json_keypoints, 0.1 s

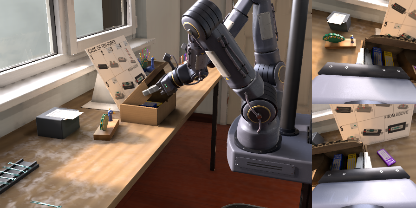R 491 -107 132, 88 -4 -47, -8 -100 -7, 2. L 491 100 130, 88 3 -48, 7 -100 7, 2. Base. Camera -42 1397 553, 34 -89 -32, -94 -35 -1
{"right": {"points": [385.0, -102.6, 188.6, 491.6, -96.0, 132.8, 489.9, -117.9, 131.3]}, "left": {"points": [385.2, 95.7, 187.5, 491.5, 88.8, 131.2, 489.9, 110.7, 129.7]}, "base": [0.0, 0.0, 0.000]}

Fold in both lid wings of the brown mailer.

{"right": {"points": [372.4, -102.9, 160.7, 484.7, -97.1, 117.7, 483.4, -117.1, 116.2]}, "left": {"points": [373.1, 95.4, 160.0, 486.6, 75.3, 118.3, 482.9, 125.1, 114.3]}, "base": [0.1, -0.2, 0.000]}
